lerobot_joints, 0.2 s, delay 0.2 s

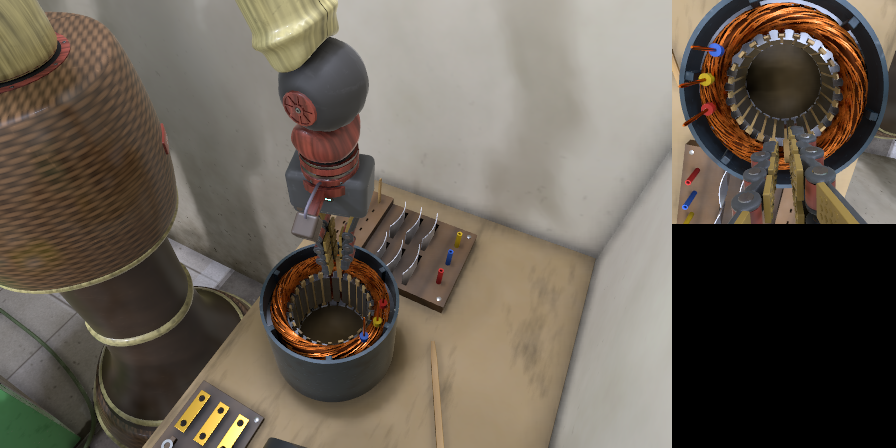R joints 43 22 45 88 6 25 -107, 426 -347 179, 2 4 -100, -85 53 0, 9. Torso joints 391. Camera 335 -710 684, 16 63 -76, 95 -29 -4
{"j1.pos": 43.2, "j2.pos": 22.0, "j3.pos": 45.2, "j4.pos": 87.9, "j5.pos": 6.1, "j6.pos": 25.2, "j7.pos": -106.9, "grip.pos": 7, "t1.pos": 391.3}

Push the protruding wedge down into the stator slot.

{"j1.pos": 42.4, "j2.pos": 22.3, "j3.pos": 45.4, "j4.pos": 88.0, "j5.pos": 0.9, "j6.pos": 23.7, "j7.pos": -101.4, "grip.pos": 0, "t1.pos": 391.3}
